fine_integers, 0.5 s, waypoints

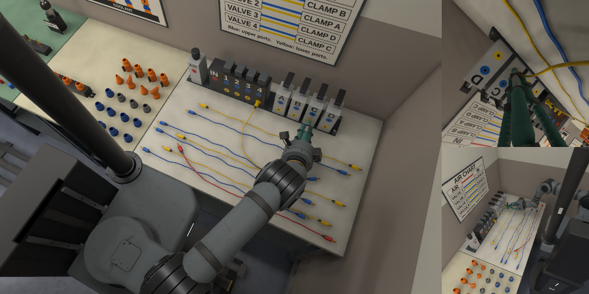R 331 621 53, -4 92 -38, 2 -38 -93, 15. Base. Camera 304 59 979, -22 35 -91, 90 43 -5
33145,62098,5272,-19583,-489,268,1490,0,0,0

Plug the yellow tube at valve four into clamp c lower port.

33133,63813,5354,-19590,-476,248,0,-2,2,0
